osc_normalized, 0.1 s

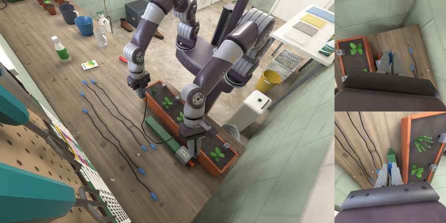R 508 -79 1092, 0 15 -99, -100 5 0, 12. L 561 293 1151, 24 49 -84, 90 -45 0, 12. Base. Camera 801 309 1700, -44 -32 -84, -70 70 10

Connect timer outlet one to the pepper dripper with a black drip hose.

[0.010, 0.134, 0.035, 0.090, -0.005, -0.027, 0.99, -0.104, -0.051, -0.003, -0.093, 0.037, 0.053, 0.99, 0.000, 0.000, 0.000]
